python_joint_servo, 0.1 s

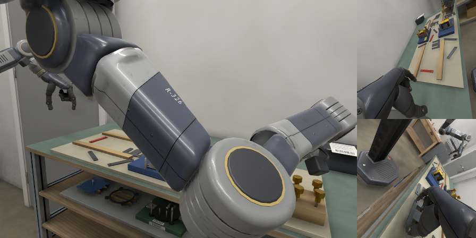R joints 91 59 -73 75 93 -103 -119, 356 -451 34, 23 1 -97, -14 99 -2, 46, tips 15 5 124, 15 89 126, 6 44 74, -10 40 66, -21 39 60. L joints 81 61 -66 102 87 -88 -36, 425 315 144, 0 -1 -100, -65 76 -1, 46, tips 15 -5 124, 15 -88 125, 6 -43 74, -10 -40 66, -21 -39 60. Torso joints 561. Base. Camera -162 -511 329, 86 45 -23, 47 -88 4
right.servo_j([1.586, 1.024, -1.273, 1.304, 1.620, -1.795, -2.074])
right.gripper.move(0.046)
right.move_thumb(0.015, 0.005, 0.124)
right.move_index(0.015, 0.089, 0.126)
right.move_middle(0.006, 0.044, 0.074)
right.move_ring(-0.010, 0.040, 0.066)
right.move_little(-0.021, 0.039, 0.060)
left.servo_j([1.412, 1.061, -1.145, 1.777, 1.521, -1.529, -0.633])
left.gripper.move(0.046)
left.move_thumb(0.015, -0.005, 0.124)
left.move_index(0.015, -0.088, 0.125)
left.move_middle(0.006, -0.043, 0.074)
left.move_ring(-0.010, -0.040, 0.066)
left.move_little(-0.021, -0.039, 0.060)
torso.move(0.561)
base.move(0.000, 0.000, 0.000)

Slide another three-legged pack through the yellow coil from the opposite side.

right.servo_j([1.583, 1.020, -1.275, 1.297, 1.614, -1.789, -2.080])
right.move_middle(0.006, 0.043, 0.074)
right.move_little(-0.021, 0.039, 0.059)
left.move_index(0.015, -0.089, 0.125)
left.move_little(-0.021, -0.039, 0.059)
